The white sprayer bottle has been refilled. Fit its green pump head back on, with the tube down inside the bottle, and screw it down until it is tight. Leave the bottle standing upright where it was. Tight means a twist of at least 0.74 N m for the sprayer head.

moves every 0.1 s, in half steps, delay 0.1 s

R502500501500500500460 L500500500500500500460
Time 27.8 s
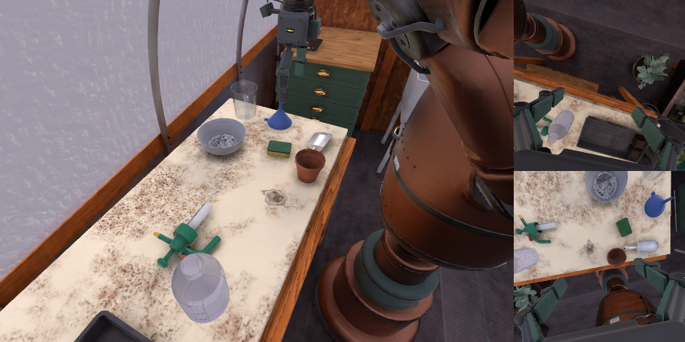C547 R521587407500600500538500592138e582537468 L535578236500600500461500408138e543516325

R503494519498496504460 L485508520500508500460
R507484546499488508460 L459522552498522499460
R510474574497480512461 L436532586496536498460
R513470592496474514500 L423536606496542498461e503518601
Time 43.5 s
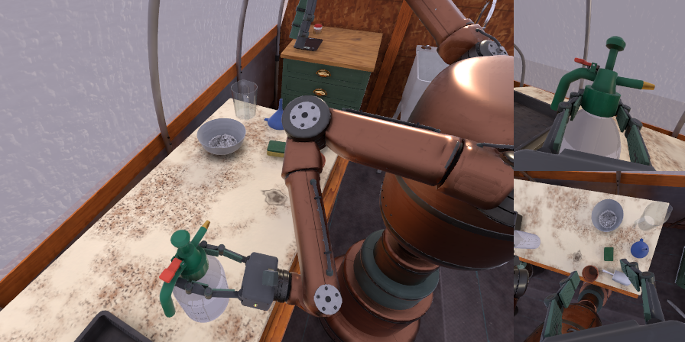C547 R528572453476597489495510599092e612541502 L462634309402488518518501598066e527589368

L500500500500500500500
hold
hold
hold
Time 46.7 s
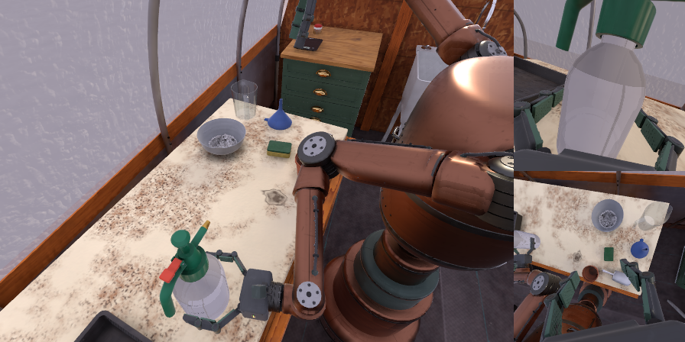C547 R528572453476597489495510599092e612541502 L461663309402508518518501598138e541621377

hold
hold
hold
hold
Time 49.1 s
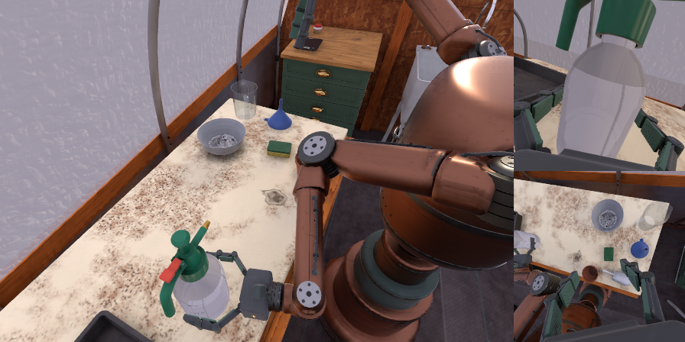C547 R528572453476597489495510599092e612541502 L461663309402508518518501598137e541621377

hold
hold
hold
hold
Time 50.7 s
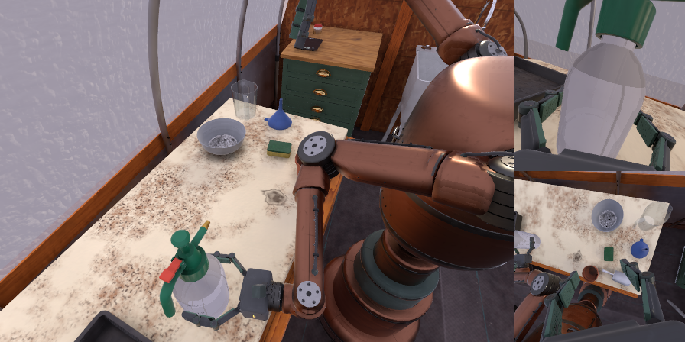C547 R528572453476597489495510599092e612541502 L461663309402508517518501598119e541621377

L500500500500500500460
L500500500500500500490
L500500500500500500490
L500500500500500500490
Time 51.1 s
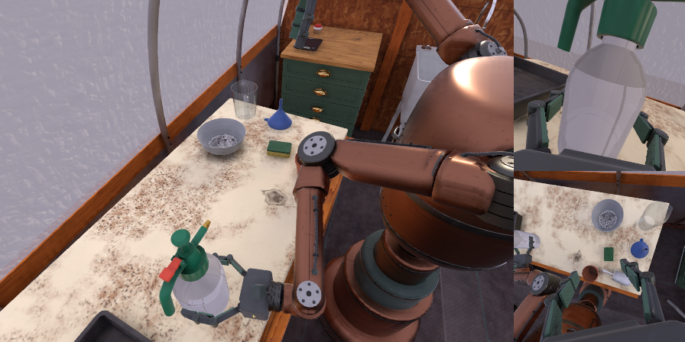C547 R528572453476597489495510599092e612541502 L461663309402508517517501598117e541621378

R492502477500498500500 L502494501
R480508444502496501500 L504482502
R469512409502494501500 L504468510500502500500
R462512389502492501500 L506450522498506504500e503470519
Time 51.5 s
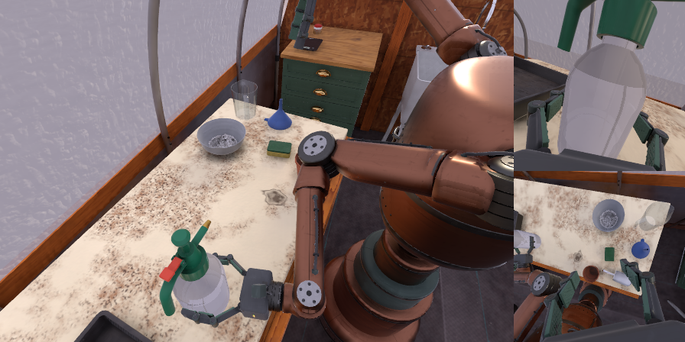C547 R526573449477597489494510599092e608541499 L461663310402509517517500598117e541620378

R460510383502492501500 L511444550494512508500
R459512385502492501500 L520444582489522515500
R458516387502492501500 L526454609486530518500
R458520387501492503500e436492425 L528460625484536522500
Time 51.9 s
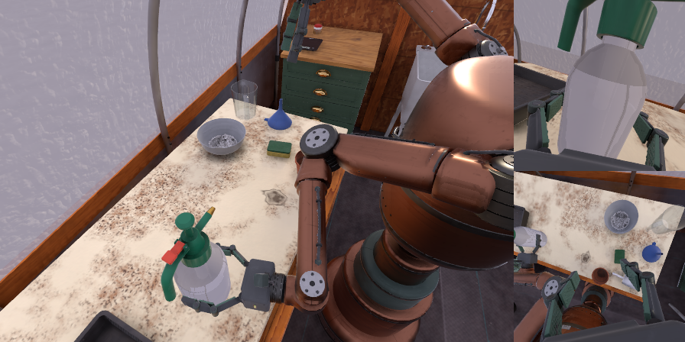C547 R519575431477597489489509599092e596539489 L463655318403505524524505597117e545618383

R458518387501492503500e441492423 L529468627484538524500e547514537
R461516386501492503500 L531474623486536522500e545512532
R461514386501492503500 L527476611488530519500e541506530
R459514385501492503500 L524480597492524514500e543498533
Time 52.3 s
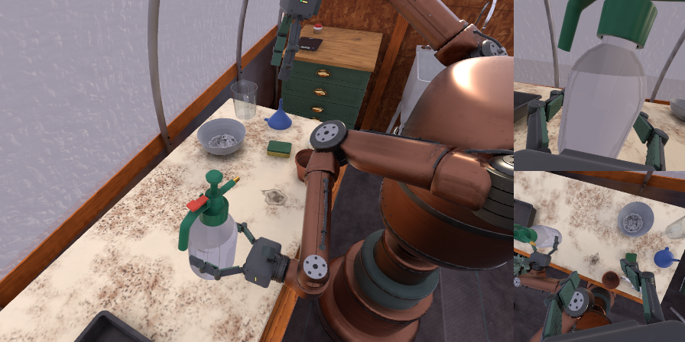C547 R512578413478597489485508599092e586538476 L468650337409497542541516590117e553620389

R457514385501492503500 L518482570494514508500
R457516385501492503500 L511488541
R457516385501492503500
R457518386501492503500
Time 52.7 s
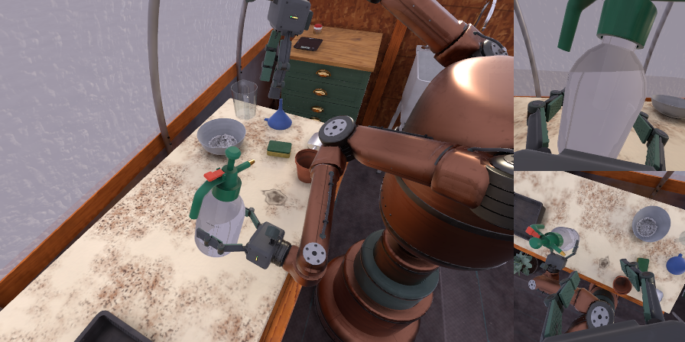C547 R505580395478597489481507598092e577538460 L471648348413494549547521586117e558619393

R456516388501492503500
R456516388501492503500
R458514389501492503500 L502496501499502502500
R458514387501492503500
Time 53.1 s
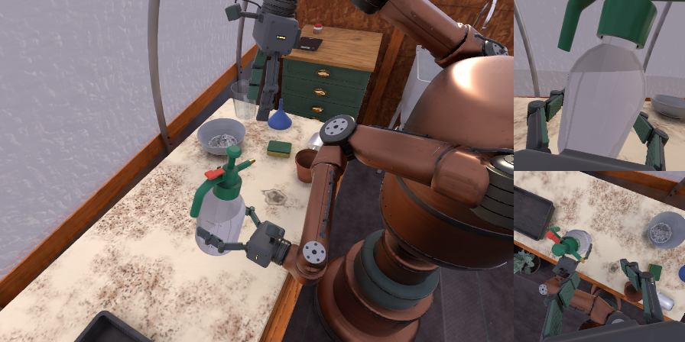C547 R497583377478597489476506597092e571541441 L470648348413494549547521585117e558619393

R458514387501492503500
R459512385501492503500 L500496500500500500500
R470510407
R483506441
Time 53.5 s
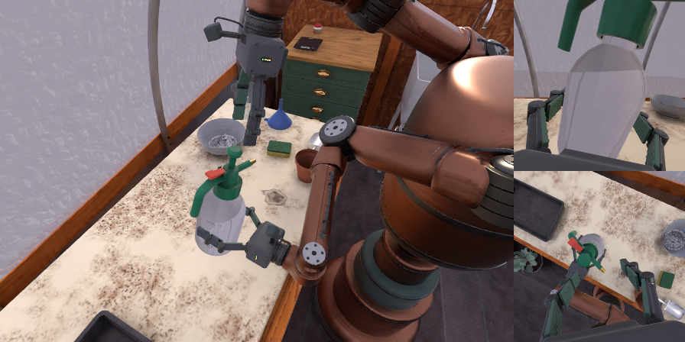C547 R490585359479597489472505596092e568546417 L470648348414494550548522585117e558619392

R493502475500500504500
hold
hold
hold
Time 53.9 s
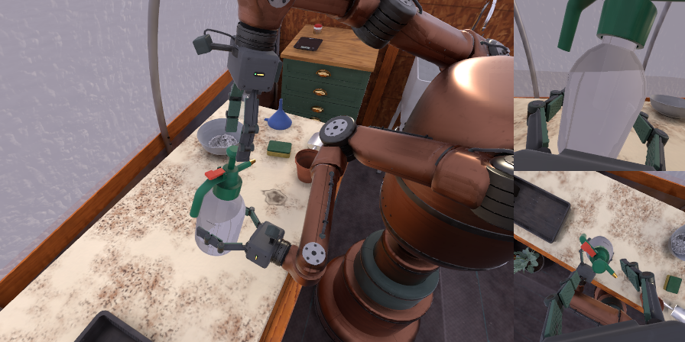C547 R488586354478597489471505596092e569547412 L470648349414494550548522585117e558619392

R503498497
hold
L504494500
hold
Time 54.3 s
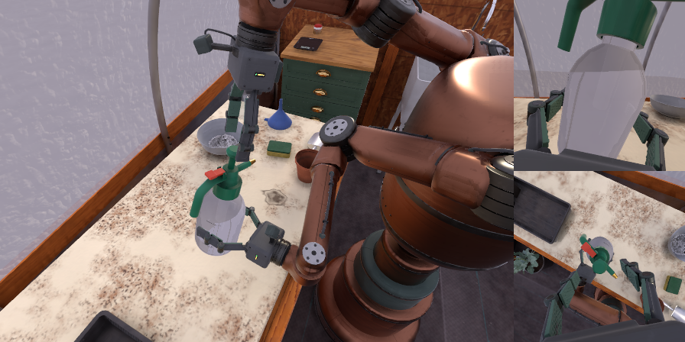C547 R488586354477597489471504596092e569547413 L470648348414494550548522585117e558619392

hold
hold
hold
hold
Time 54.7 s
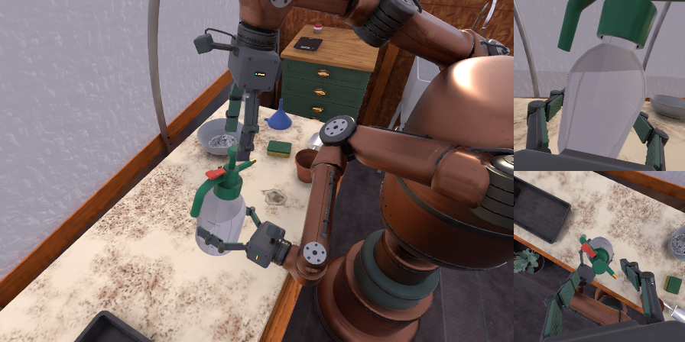C547 R488586354477597489471504596092e569547413 L471648348414494550548522585117e558619393

hold
hold
hold
hold
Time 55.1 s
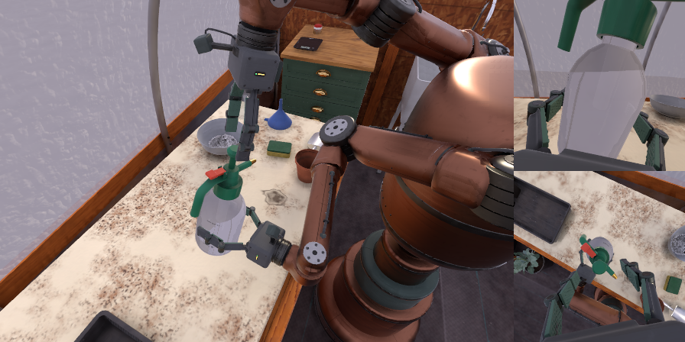C547 R488586354477597489471504596092e569547413 L471648348414494550548522585117e558619393

hold
hold
hold
hold
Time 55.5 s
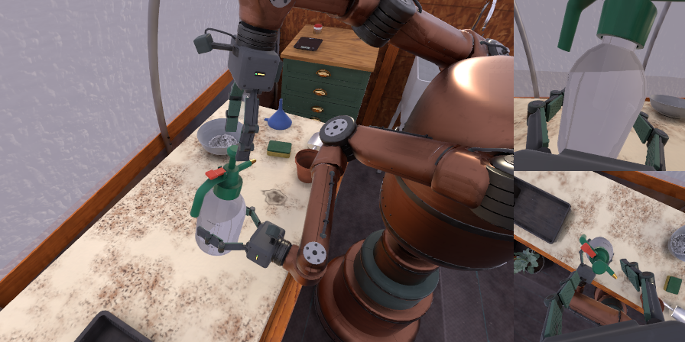C547 R488586354477597489471505596092e569547413 L471648348414494550548522585117e558619393

hold
hold
hold
hold
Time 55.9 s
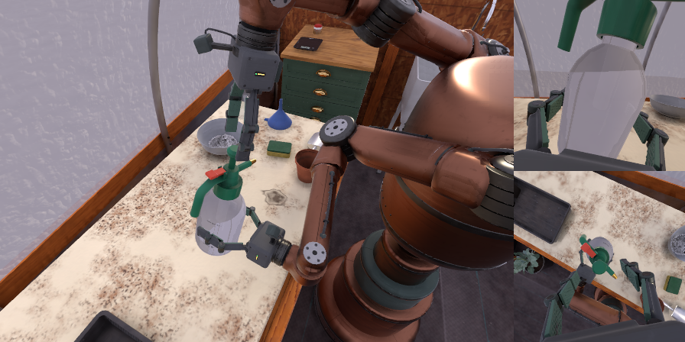C547 R488586354477597489471505596092e569547413 L471648348414494550548522585117e558619393

hold
hold
hold
hold
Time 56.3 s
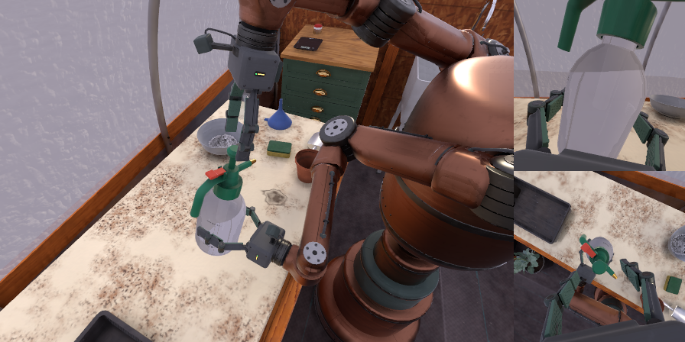C547 R488586354477597489471505596092e569547413 L471648348414494550548522585117e558619393

hold
hold
hold
hold
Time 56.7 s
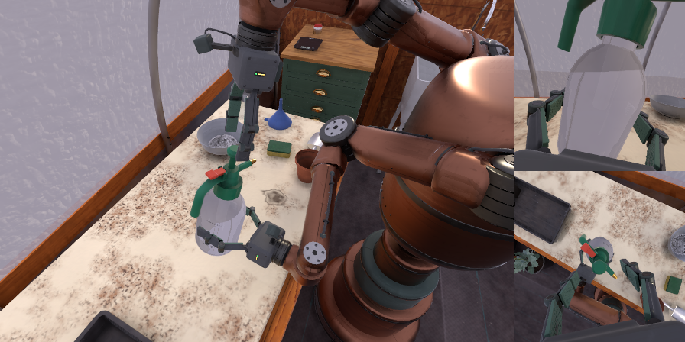C547 R488586354477597489471505596092e569547413 L471648348414494550548522585117e558619393

hold
hold
hold
hold
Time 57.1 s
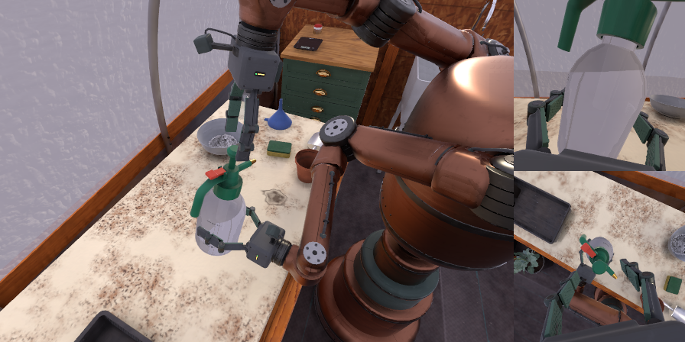C547 R488586354477597489471505596092e569547413 L471648348414494550548522585117e558619393

hold
R500504500
R493534495502496501500
R485570489501494503500
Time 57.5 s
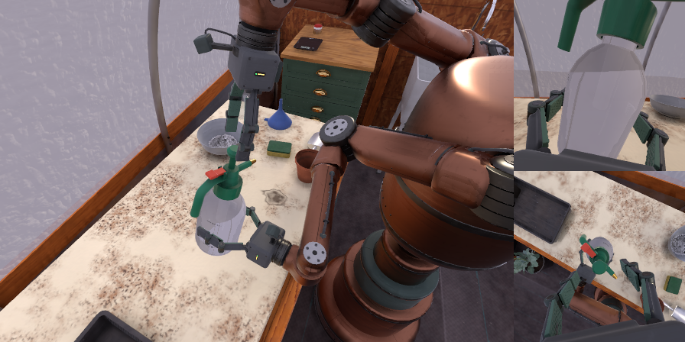C547 R488586354477597489471505596092e568548413 L471648348414494550548522585117e558619393

R478602484
R476618484501494503500
R476620485
R477616488
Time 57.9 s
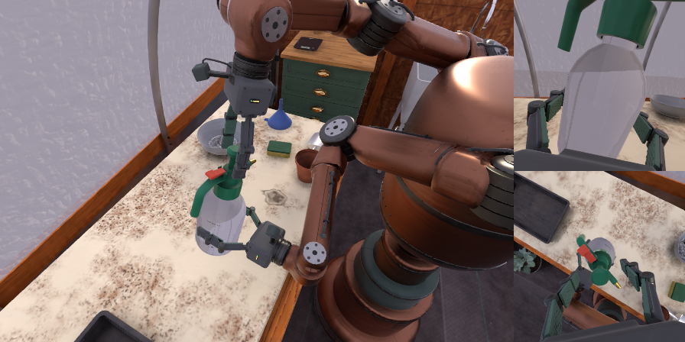C547 R485602352477597489468503595092e565556413 L471648348414494550548522585117e558619393

R480598490
R485576494
R491544496
hold
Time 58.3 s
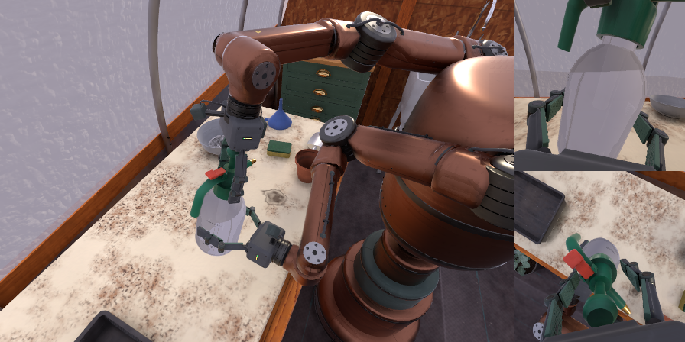C547 R481617350477597489468503595092e563564412 L471648348414494550548522585117e558619393

hold
hold
hold
hold
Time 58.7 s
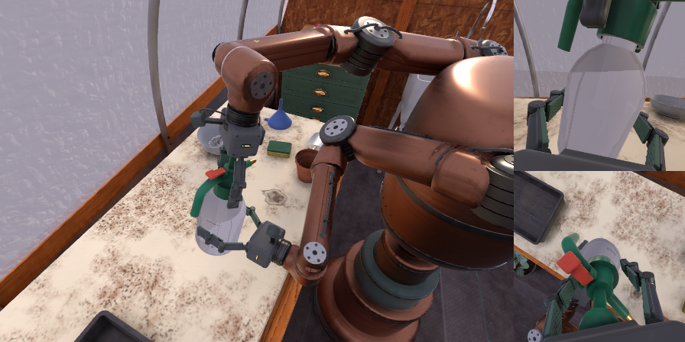C547 R481619350477597489468503595092e563564412 L471648348414494550548522585117e558619393

hold
R504496502
hold
hold
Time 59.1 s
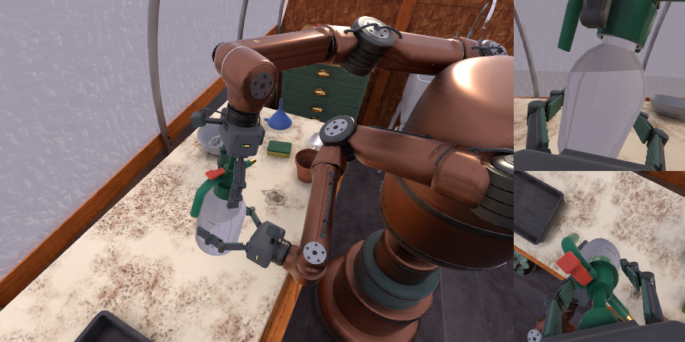C547 R481619350477597489468503595092e563564412 L471648348414494550548522585117e558619393

hold
hold
R502498501500500500460
R502498501500500500460
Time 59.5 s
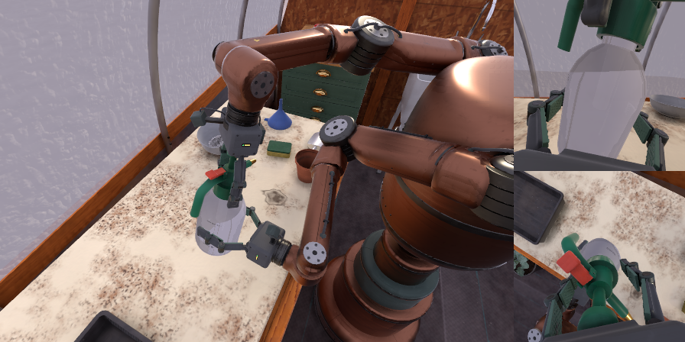C547 R481618350476597489468503595092e563564413 L471648348414494550548522585117e558619393

R504500502500500500460
R504500500500500500460
R502500501500500500460
R502498501500500500460
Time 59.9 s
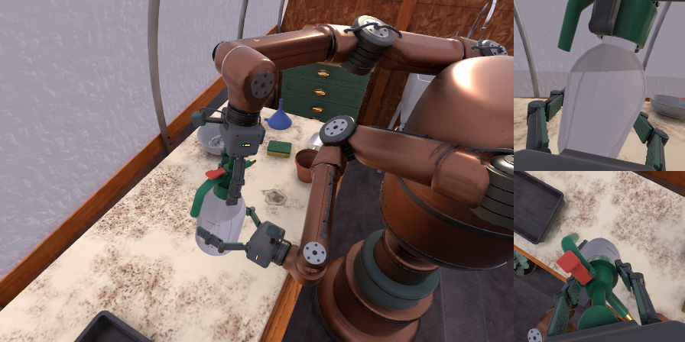C547 R481619350477597489468503595065e563564413 L471648348414494550548522585117e558619393

R502498501500500500490
R503498499500500500490
R502498501498502499490
R502498501493526497500
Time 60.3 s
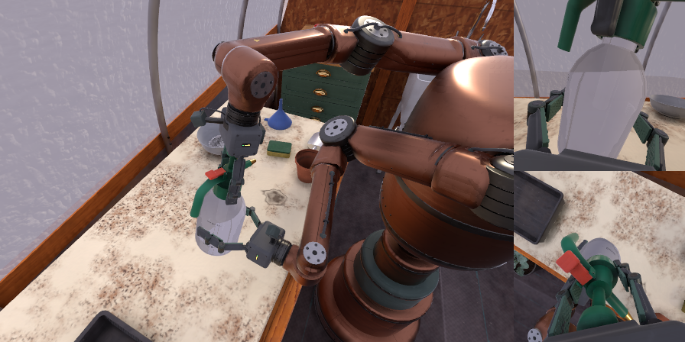C547 R481619350477597489468503595065e563564412 L471648348414494550548521585117e558619393

R503498499483566493500
R503500499475604487500
R503500499469626485500
R503500499468634484500
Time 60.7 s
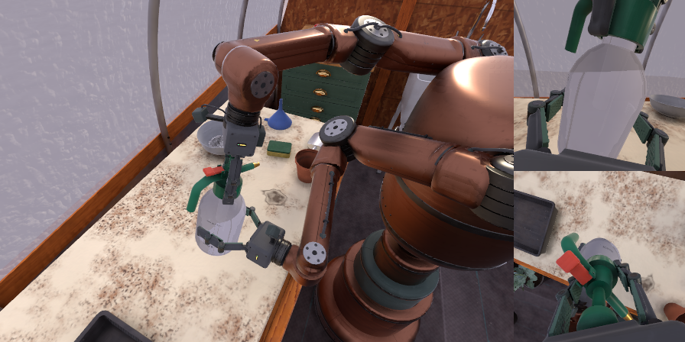C547 R481619350477597489503512599065e563564412 L471648348414494550548522585117e558619392

R503500499466636483500
R502500501466636483500
R503500499466636483500
R503500499468634484500
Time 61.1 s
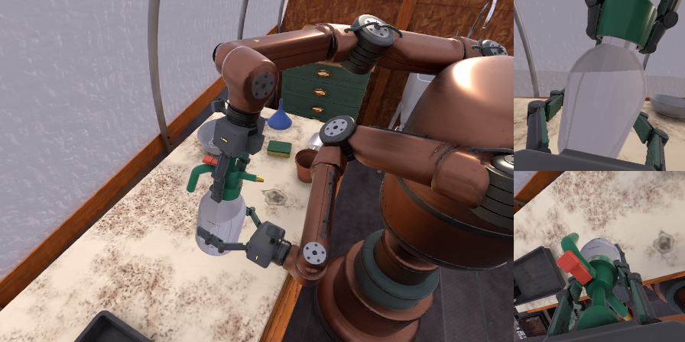C547 R481619350476597489570525567065e563563413 L471648348414494550548522585117e558619392

R503500499468636484500
R503500499468636484500
R503500499466636483500
R503500499466636483500
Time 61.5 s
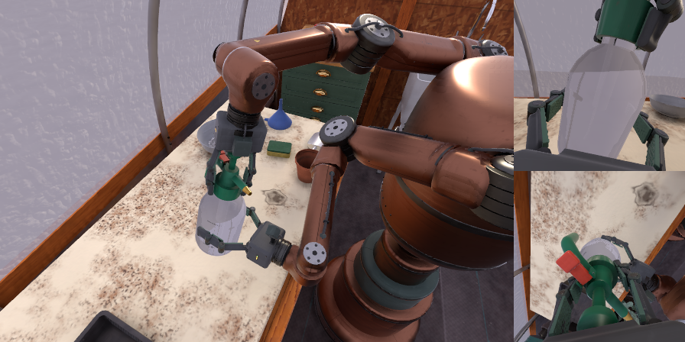C547 R481619350476597489597524497065e563563413 L471648348414494550548522585117e558619392

R503500499466636483500
R503500499466636483500
R503500499466636483500
R503500499466634483500
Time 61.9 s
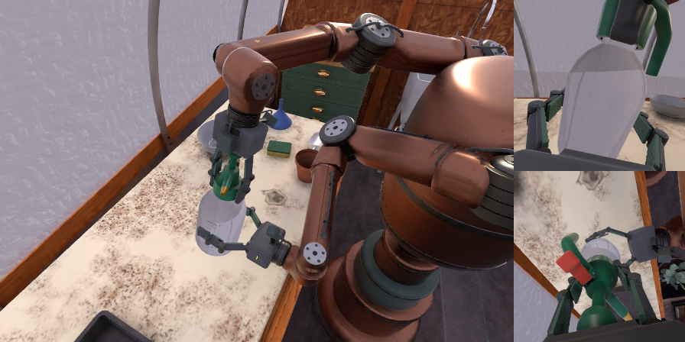C547 R481619350476597489569509428065e563563412 L471648348414493550548522585117e558619392

R503500499466634483500
R503500499466636483500
R503500499466636483500e503492497
R503502499466636483500
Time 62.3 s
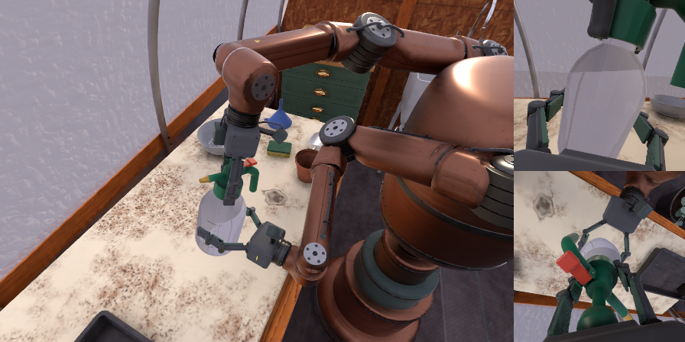C547 R481619350476597490502490401065e564562412 L471648348414493550548522585117e558619392

R503500499466636483500
R503500499466636483500
R503500499466636483500
R503500499466636483500
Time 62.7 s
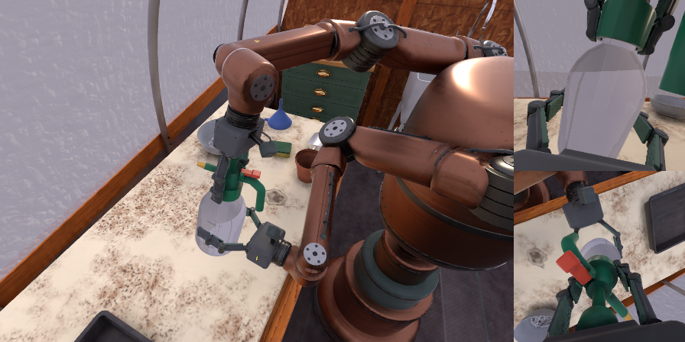C547 R481619350477597490434476429065e564561411 L471648348414493550548522585117e557620392

R503500499466634483500
R503500499466634483500
R503500499466636483500
R504500500466636483500
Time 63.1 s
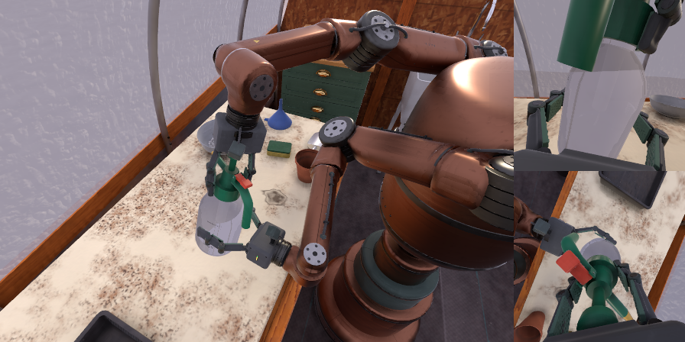C547 R481619350477597489403476498065e564561411 L471648348414493550548521585117e557620392

R504500500466636483500
R504500500473610487500
R503498499482570490500
hold
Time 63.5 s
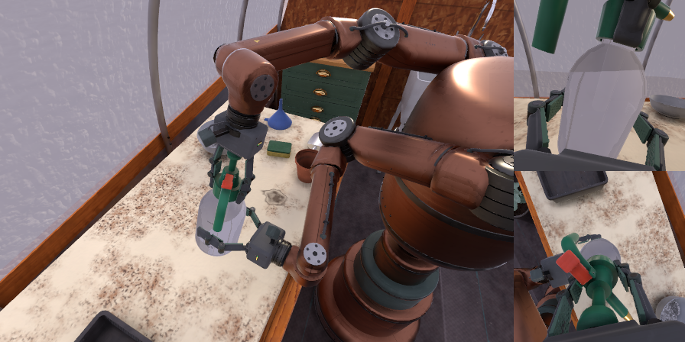C547 R481619350476597489424489564065e564560411 L471648348414493550548521585117e557620392

hold
hold
hold
R504500502498498499527
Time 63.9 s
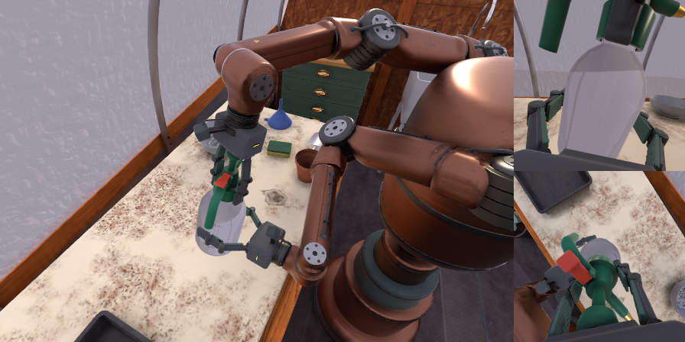C547 R481619350477597489429491570065e564560411 L471648348414493550548521585117e557619392

hold
R502500501
R501498503500500500500
hold
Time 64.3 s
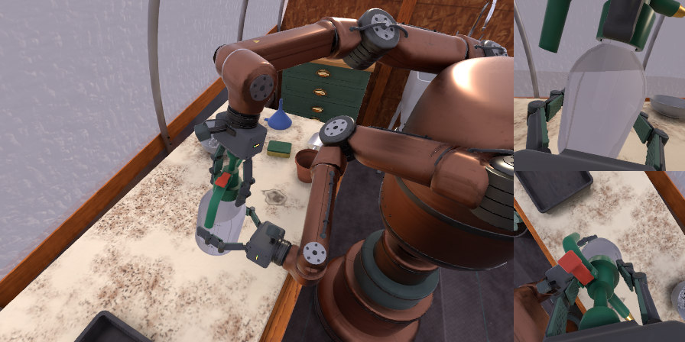C547 R481620350477597488429492570085e564560412 L471648348414493550548522585117e558619393

hold
hold
R504486502
R507468503
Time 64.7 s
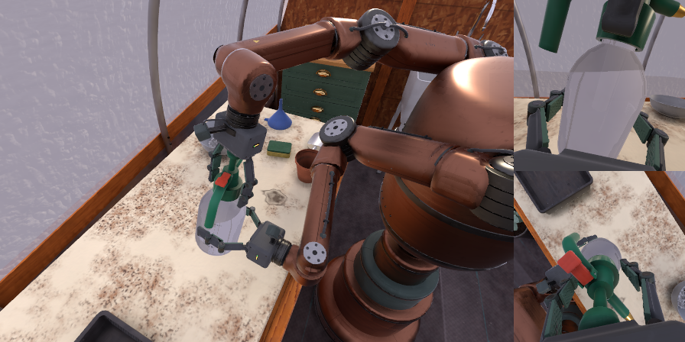C547 R481620350477597489429491570092e564560411 L471648348414494550548522585117e558619393

R515440506
R520412510
R524398515
R526396515
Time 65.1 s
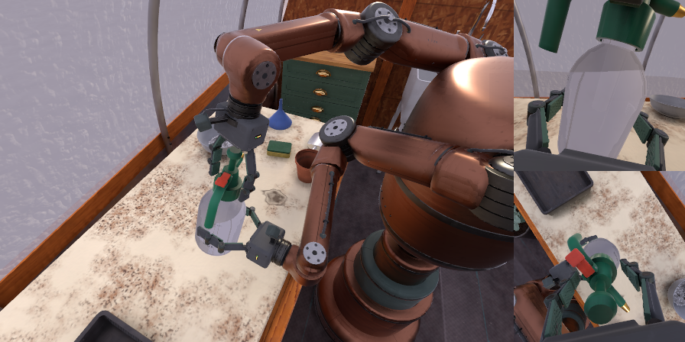C547 R483610351477597489429491570092e566554413 L471648348414493550548522585117e558619393

R524420510506474502500
R515450506516436509500
R508480501525398513500
R502492501531378515500
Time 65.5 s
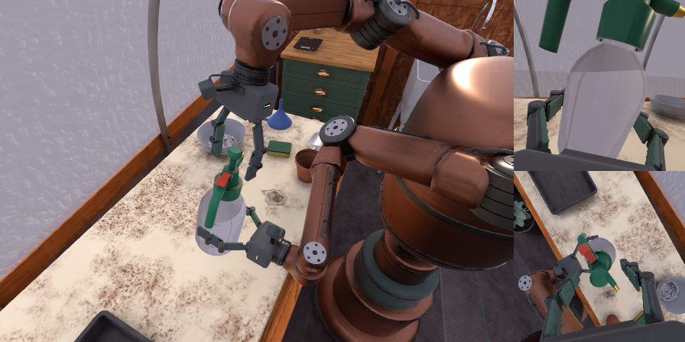C547 R486598352477597488418487556092e568549414 L471648348414493550548522585117e558619393

R502498501531370515500
R502498501532368516500
R502500501532368516500
R502500501532368516500
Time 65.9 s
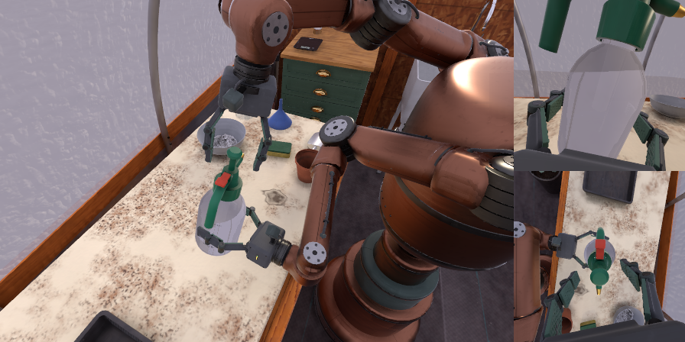C547 R486598352477597489404475486092e568549414 L471648348414494550548522585117e558619393

R502500501532368516500
R504500502532368516500
R504500502532368518500
R504498502530368517500
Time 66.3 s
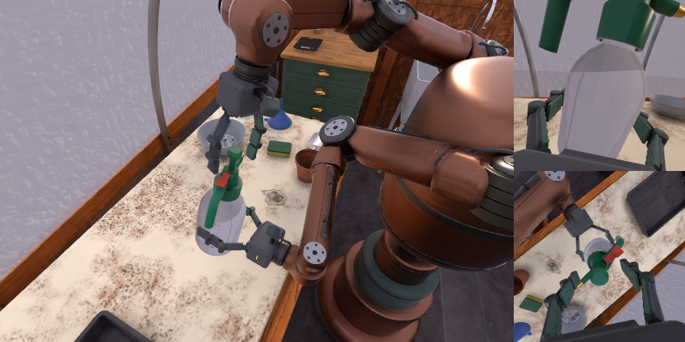C547 R486598352477597489441477422092e567550414 L471648348414494550548522585117e558619393

R502498501531368515500
R500498500532368516500
R501500498532368516500
R503498499532368516500
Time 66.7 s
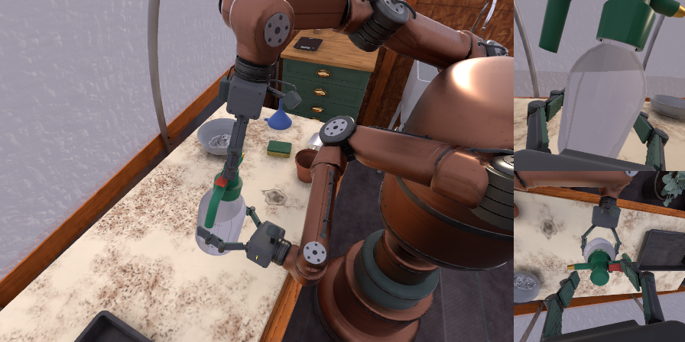C547 R486598352477597489510491401092e567551415 L471648348414494550548522585117e558619393

R504498502532368516500
R504498502532368518500
R504498502531368515500
R502500501531368515500
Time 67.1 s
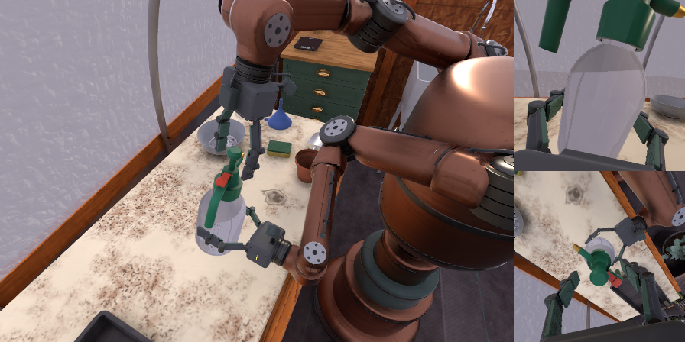C547 R486598352476597489574510433092e567551415 L471648348414494550548522585117e558619393

R496520498525394513500
R490550494516432509500
R483582489
R476602485
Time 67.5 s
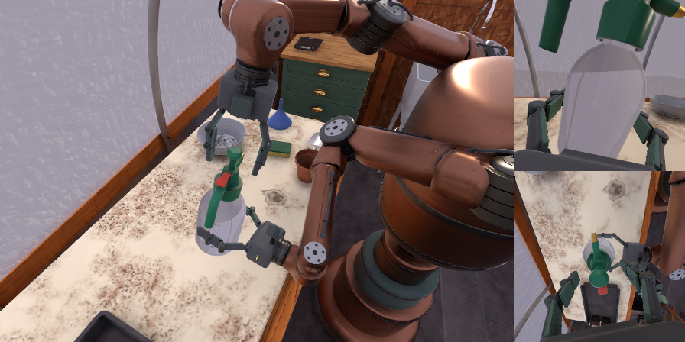C547 R485602352477597489596521483092e565555415 L471648348414494550548522585117e558619393

R478598486
R483578489
R490550494
hold
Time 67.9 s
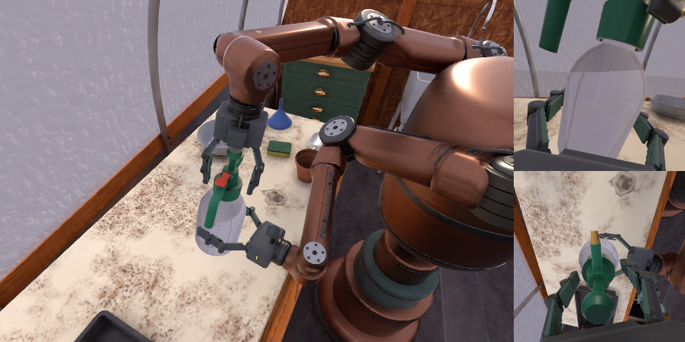C547 R481617350477597489597521485092e563563413 L471648348414494550548521585117e558619393

hold
hold
hold
hold
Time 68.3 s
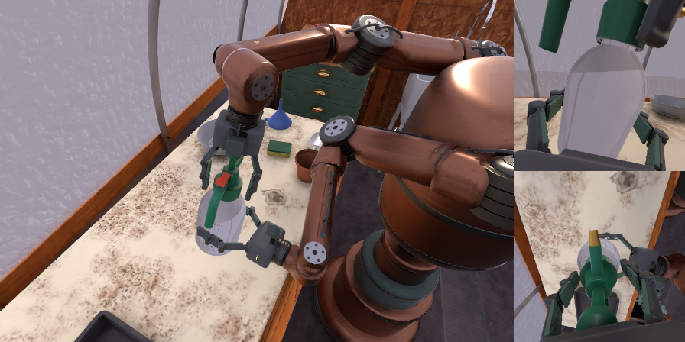C547 R481619349476597489596522485092e563564412 L471648348414494550548522585117e558619393

hold
R503498499500500500460
R503498499500500500460
R503500499500500500460
